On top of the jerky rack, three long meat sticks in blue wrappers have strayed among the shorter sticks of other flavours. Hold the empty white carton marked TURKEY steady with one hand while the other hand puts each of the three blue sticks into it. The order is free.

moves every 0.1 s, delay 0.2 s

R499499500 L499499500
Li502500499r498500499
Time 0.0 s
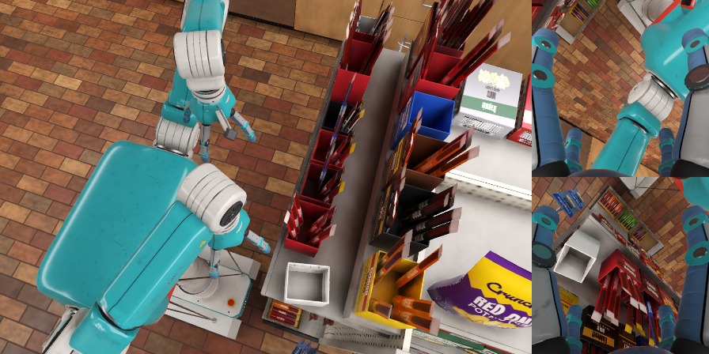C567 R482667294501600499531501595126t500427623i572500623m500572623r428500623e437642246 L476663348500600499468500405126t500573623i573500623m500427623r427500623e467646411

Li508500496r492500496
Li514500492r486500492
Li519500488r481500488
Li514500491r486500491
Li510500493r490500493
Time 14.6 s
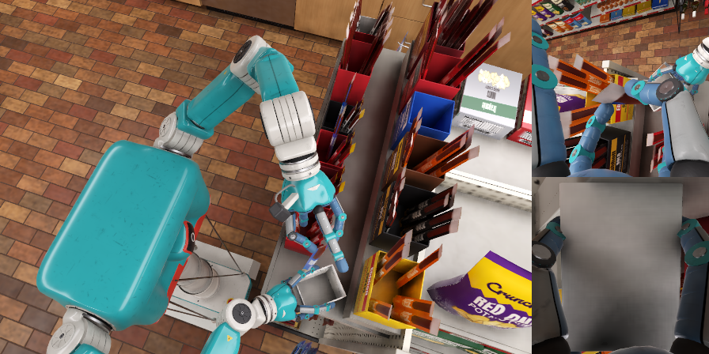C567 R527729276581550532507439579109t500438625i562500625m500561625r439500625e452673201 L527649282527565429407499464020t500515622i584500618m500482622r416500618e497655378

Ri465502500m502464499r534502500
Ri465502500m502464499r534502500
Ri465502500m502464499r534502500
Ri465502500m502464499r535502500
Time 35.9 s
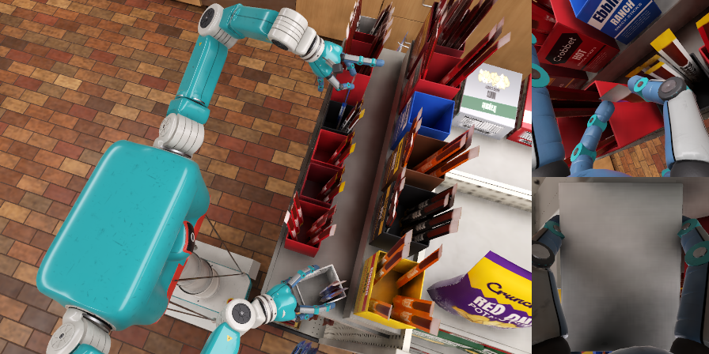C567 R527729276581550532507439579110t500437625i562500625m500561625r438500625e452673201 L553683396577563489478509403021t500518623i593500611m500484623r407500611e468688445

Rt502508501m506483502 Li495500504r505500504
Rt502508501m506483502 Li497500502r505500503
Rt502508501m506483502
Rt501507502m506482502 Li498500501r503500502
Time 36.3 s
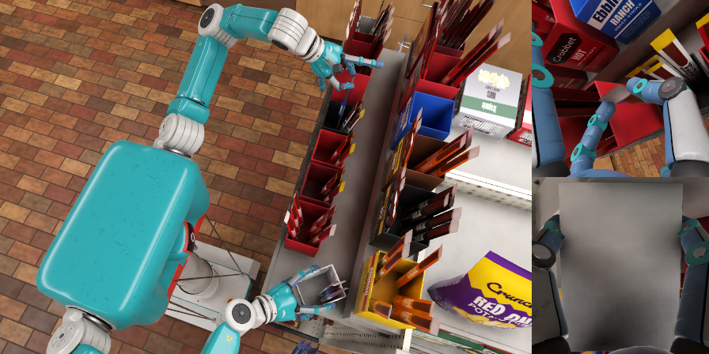C567 R527729276581550532507439579110t500437625i562500625m500561625r438500625e452673201 L553683396577563489478509403020t500517623i587500616m500484623r412500615e468688445

Rt501507502m506482502 Li497500502r505500503
Rt502507502m506482502
Rt502508502m506483502 Li497500502r503500502
Rt502508501m506483502 Li499500501r502500501
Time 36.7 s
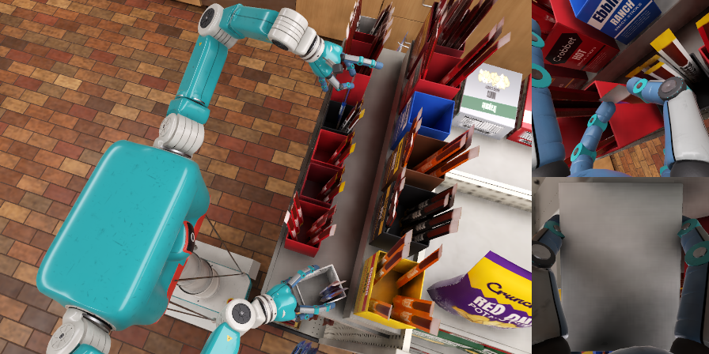C567 R527729276581550532507439579111t500437625i562500625m500561625r438500625e452673201 L553683396577563489478509403020t500517623i584500618m500484623r418500619e468688445

Rt502508501m506483502
Rt502508501i482500502m506482502 L499492500500501500500
Rt502507502i481500502m506482502 L499480500499502500500i502500499r501500500
Rt502507502m506482502 L499467499499503501500
Rt502507502m506483502 L498455499498504501500r502500501
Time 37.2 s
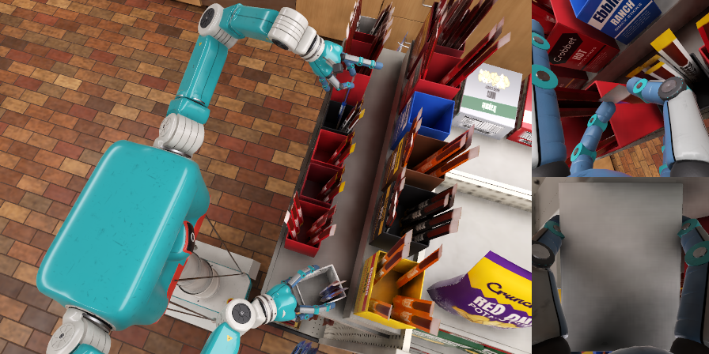C567 R527729276581550532507439579110t500437625i562500625m500561625r438500625e452673201 L553681396577563488478509403020t500517623i583500619m500484623r421500620e469686444

Rt502508501m506483501 L498449498498504501500r503500501e510475484
Rt502508501m506483502 L497447498498505501500
Rt502508501m506483502 L487452499499504500500
Rt502507502m506483502 L471465501499502501500
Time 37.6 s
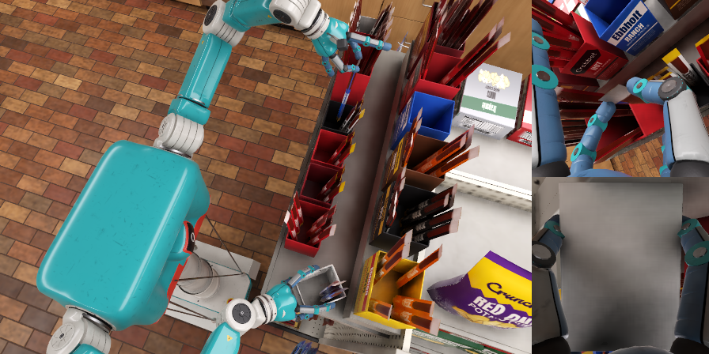C567 R527729276581550532507439579110t500437625i562500625m500561625r438500625e452673201 L553661395575564482472506404020t500517623i584500618m500484623r423500621e474676437

Rt502507502i482500502m506482502 L458477500499502500500
Rt502507502i481500502m506482502 L451487496500503500500
Rt502508501m506483502r514500502 L454493485500505500500
Rt502508501m506483502 L464496470500509500500
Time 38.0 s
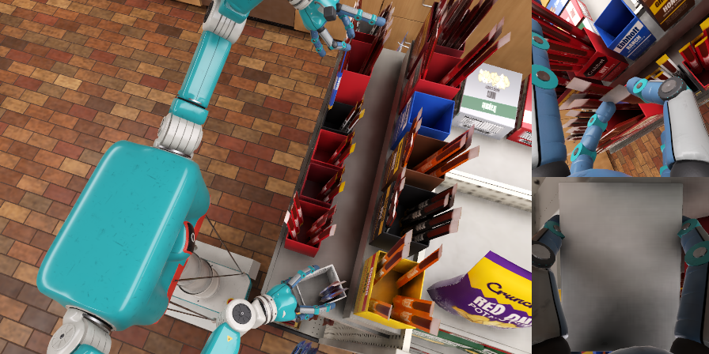C567 R527729276581550532507439579111t500437625i562500625m500561625r438500625e452673201 L539648394573564477467504406020t500517623i584500618m500484623r424500622e472674437

Rt502508501m506483502 L474497458500512500500
Rt502507502m506482502 L480498453500513500500
Rt502507502m506482502 L483499451500513500500
Rt502507502m506482502 L483498451500513500500
